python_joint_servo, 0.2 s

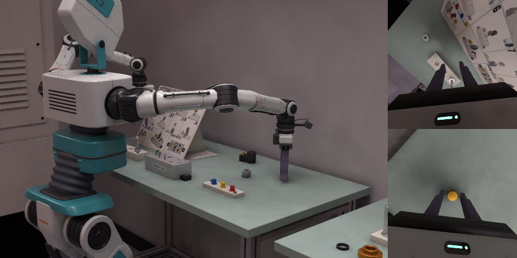R joints 101 51 -123 50 -69 76 -133, 543 -522 839, -1 0 -100, -80 -60 1, 52. L joints 129 35 -125 105 118 -73 108, 440 175 956, 0 0 -100, 79 -61 0, 44. Torso joints 311. Base. Camera -1121 -1632 1462, 71 67 -22, 69 -73 0
right.servo_j([1.758, 0.897, -2.148, 0.875, -1.198, 1.330, -2.321])
right.gripper.move(0.052)
left.servo_j([2.247, 0.608, -2.189, 1.830, 2.067, -1.282, 1.889])
left.gripper.move(0.044)
torso.move(0.311)
base.move(0.000, 0.000, 0.000)

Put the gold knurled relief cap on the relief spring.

right.servo_j([1.748, 0.897, -2.147, 0.873, -1.198, 1.319, -2.322])
